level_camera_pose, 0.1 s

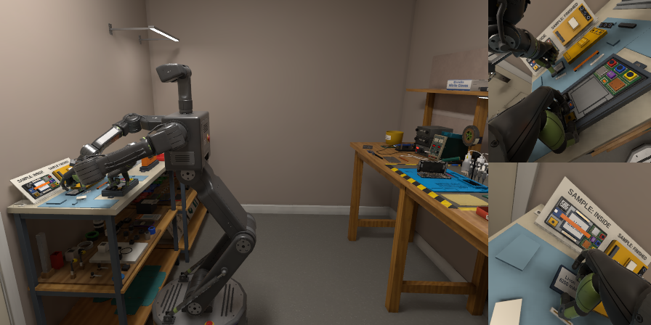R -832 507 1397, 1 100 0, -99 1 14, 33, tips 15 14 109, 15 80 110, 7 43 74, -10 40 66, -21 39 60. L -602 493 1386, 0 100 0, 100 0 -6, 10, tips 17 -29 107, 18 -64 108, 6 -44 66, -10 -41 58, -22 -40 53. Base. Camera 518, 0 25 97, 100 1 0
R292627599501600500401501514033t500500500i500500500m500500500r500500500l500500500 L349623596500600500600500494010t500500500i500500500m500500500r500500500l500500500 B500500500

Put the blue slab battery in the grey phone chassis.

Rm500500499l500500499 Lm500500505r500502503l501501503
